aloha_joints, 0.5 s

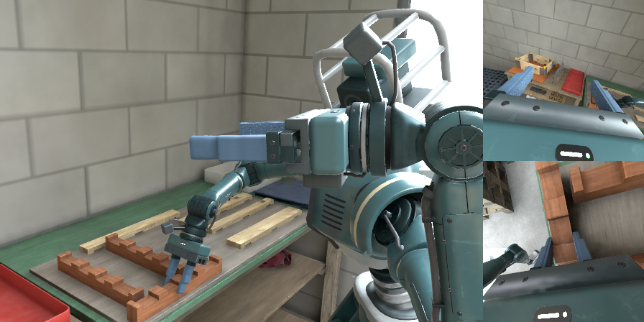R joints 62 49 -80 112 -118 57 15, 464 -116 43, 32 38 -87, 76 -65 -1, 36. L joints 31 71 43 107 -79 83 -6, 371 440 546, 90 -43 -12, -44 -90 -5, 110. Torso joints 375. Base. Camera 399 865 637, -9 -96 -26, -100 8 4
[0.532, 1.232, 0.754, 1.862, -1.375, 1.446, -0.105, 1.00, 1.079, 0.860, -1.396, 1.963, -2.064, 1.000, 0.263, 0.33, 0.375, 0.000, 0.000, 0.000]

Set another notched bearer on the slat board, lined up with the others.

[0.532, 1.231, 0.755, 1.862, -1.375, 1.447, -0.104, 1.00, 1.140, 0.878, -1.353, 2.014, -2.001, 1.078, 0.282, 0.20, 0.375, 0.000, 0.000, 0.000]
